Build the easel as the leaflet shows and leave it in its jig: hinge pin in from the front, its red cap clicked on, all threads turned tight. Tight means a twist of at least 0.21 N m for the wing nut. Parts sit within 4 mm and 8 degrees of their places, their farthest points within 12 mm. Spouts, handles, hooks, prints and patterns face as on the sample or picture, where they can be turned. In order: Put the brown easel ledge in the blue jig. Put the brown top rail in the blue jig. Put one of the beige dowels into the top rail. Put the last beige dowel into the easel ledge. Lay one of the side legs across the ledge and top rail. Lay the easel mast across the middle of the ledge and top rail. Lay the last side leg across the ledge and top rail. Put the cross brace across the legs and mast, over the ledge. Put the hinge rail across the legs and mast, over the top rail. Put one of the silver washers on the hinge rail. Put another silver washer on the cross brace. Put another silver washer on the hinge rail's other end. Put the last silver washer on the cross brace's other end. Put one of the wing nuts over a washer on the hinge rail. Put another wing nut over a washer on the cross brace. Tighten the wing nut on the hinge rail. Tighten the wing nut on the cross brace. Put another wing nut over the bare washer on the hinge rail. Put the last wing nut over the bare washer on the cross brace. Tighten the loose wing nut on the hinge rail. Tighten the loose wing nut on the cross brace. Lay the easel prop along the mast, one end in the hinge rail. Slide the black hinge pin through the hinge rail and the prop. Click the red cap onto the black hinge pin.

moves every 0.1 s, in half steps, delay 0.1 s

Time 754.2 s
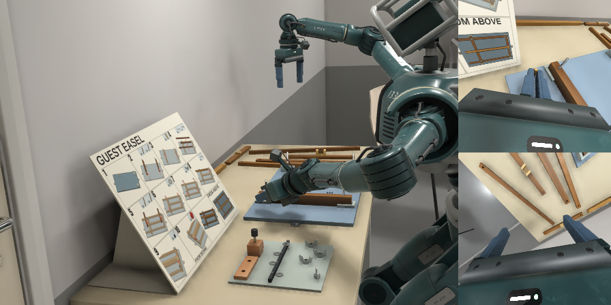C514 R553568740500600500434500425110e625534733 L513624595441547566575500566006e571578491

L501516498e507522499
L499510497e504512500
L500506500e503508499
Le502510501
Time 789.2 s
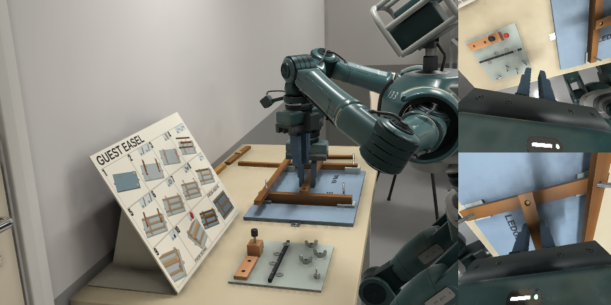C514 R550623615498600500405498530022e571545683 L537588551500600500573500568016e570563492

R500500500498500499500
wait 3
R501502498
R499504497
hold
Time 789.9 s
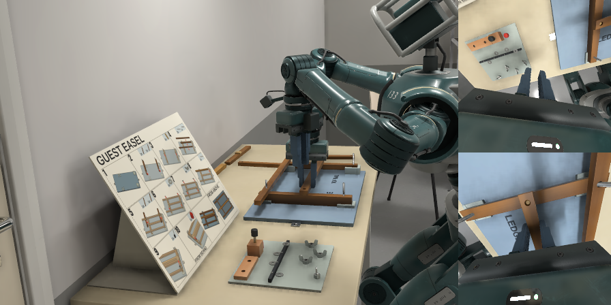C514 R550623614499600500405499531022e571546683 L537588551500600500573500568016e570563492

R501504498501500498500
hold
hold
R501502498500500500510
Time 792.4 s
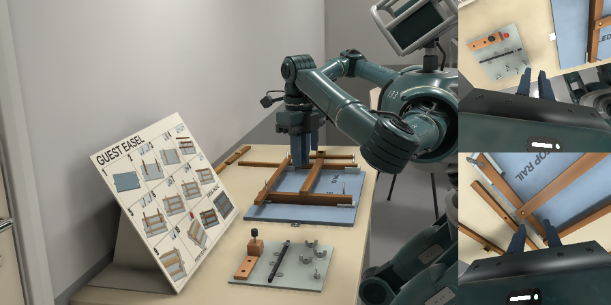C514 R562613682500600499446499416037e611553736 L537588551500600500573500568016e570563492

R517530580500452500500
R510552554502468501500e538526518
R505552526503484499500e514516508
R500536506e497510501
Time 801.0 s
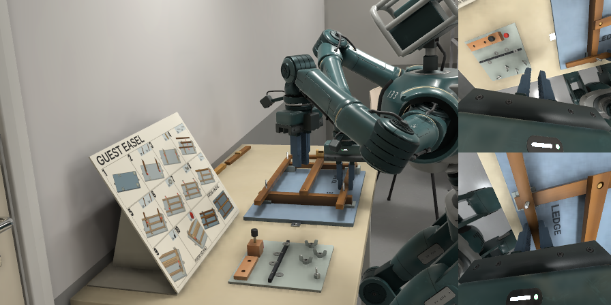C514 R575623607500600500405500530017e576531672 L537588551500600500573500568016e570563492

hold
R500502500502498501510
hold
R500500500500500500500
hold
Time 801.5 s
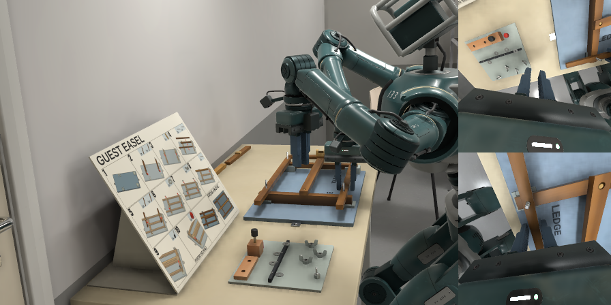C514 R575624607500600501404500530027e576531672 L537588551500600500573500568016e570563492

hold
hold
R500488500 L491498494
R499470502 L482494486
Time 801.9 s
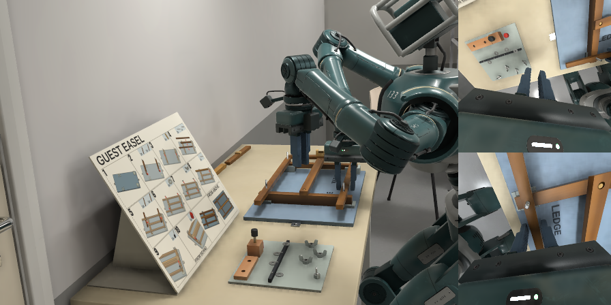C514 R575623607500600500405500530027e577531672 L537588551500600500573500568016e570563492

R496446505e519474516 L465488470
R493430512500500500506 L449484460
R477442540501500503500 L445490456
R458464571502502505500 L449498460
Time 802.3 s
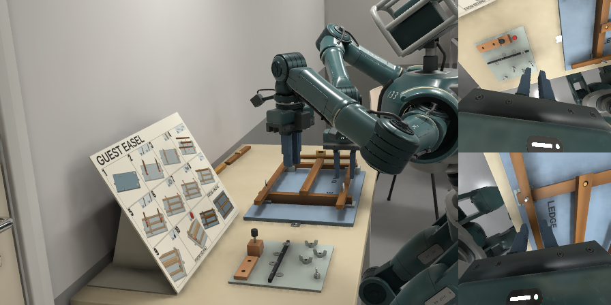C514 R574611609499600500405499530033e581526679 L529585544500600501573500568016e570564492

R448486589502502505500 L469510476
R444496594502502505500 L489518491
R443500598504502506500 L500514500
R443502598504500506500
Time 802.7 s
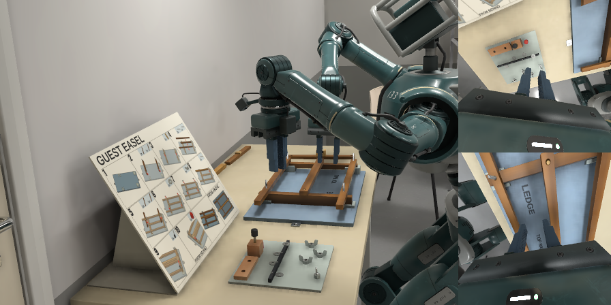C514 R561608630495600502405494531033e586527696 L523588540500600500573500568016e570565492

R445502598504500506500 L500500500
R444500596503502508500e530512560
R444500596501502507500e530512553
R443500598502502505500
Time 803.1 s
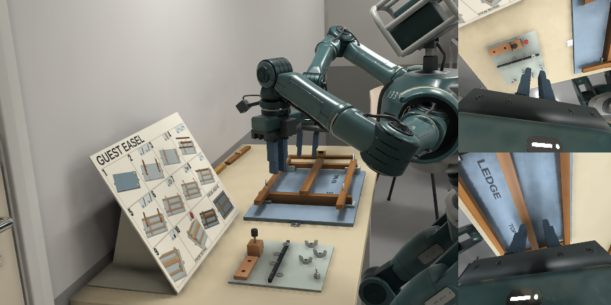C514 R549608651490599503406489532033e592531710 L523588540500600500573500568016e570564492

R444500596504502506500
R446500595504502506500
R445500597503500508500
R444500596503500508500
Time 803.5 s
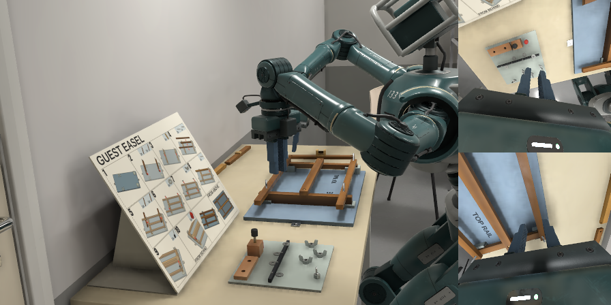C514 R538608669486599505407486533033e597536719 L523588540500600500573500568016e571564492

R444500596504502506500
R443500598502502505500e510516517
R445500597502502505500
R444500596503502508500
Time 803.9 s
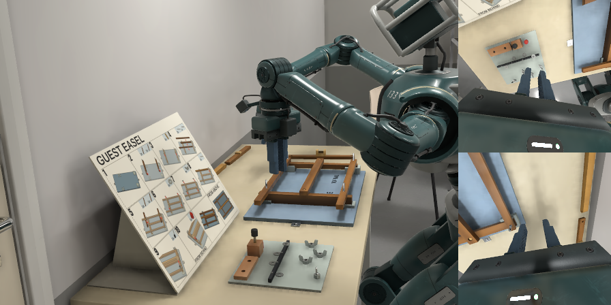C514 R526608690482598506408481533033e599540724 L523588540500600500573500568016e570565492

R444502594503502508500
R444500596503502508500
R445500597504500506500
R446500595504500506500
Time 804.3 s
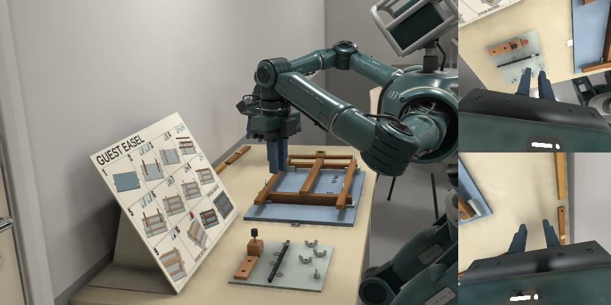C514 R514608710477597508409475534033e597546725 L523588540500600500573500568016e570565492

R445504592502502505500
R448514585502502505500
R460544555502500505500
R474570522
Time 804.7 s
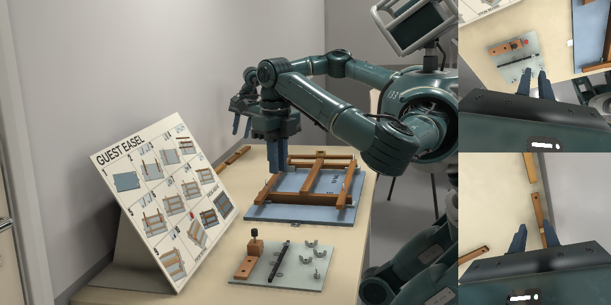C514 R502612730473596510410472534033e591553723 L523588540500600500573500568016e570565492

R483566504
R488540502
R496516500
R499506497
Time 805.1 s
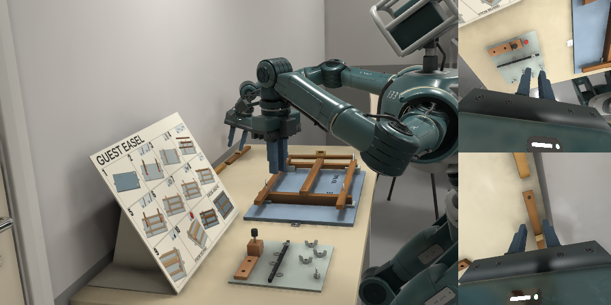C514 R499622731473596510411471534033e588559721 L523588540500600500573500568016e570565492

hold
hold
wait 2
R499508502
R497516503
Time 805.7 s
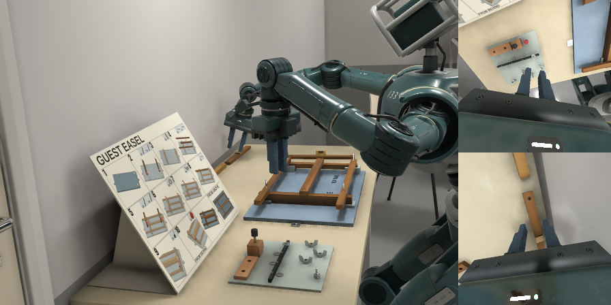C514 R499623731472596510411471534033e588559721 L523588540500600500573500568016e570565492

R494528504
R491534505499502502500
R494530504
R495520502
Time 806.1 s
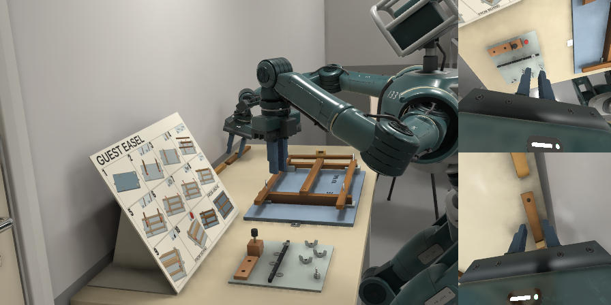C514 R498629732472595510411470535033e587563720 L523588540500600500573500568016e570565492

R497510501
hold
hold
R500500500500500500491
hold
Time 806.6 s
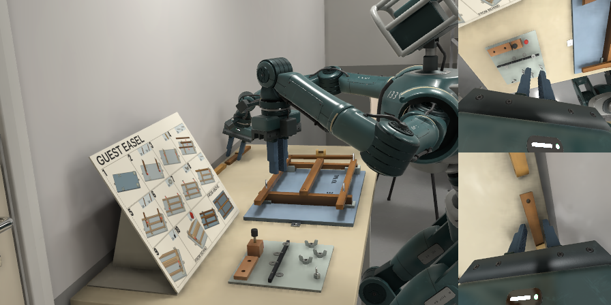C514 R497630732472595510411470535033e586564720 L523588540500600500573500568016e570565492

hold
hold
hold
hold
R504502500498494495500
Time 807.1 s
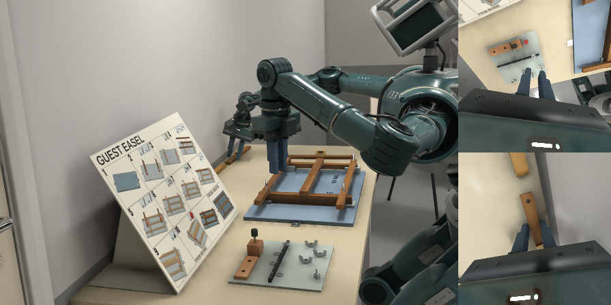C514 R497630732472595510411470535024e586564720 L523588540500600500573500568016e570565492

R510502497497488490500
R514504497496486488500
R515504495496484488500
R517504496495484485500
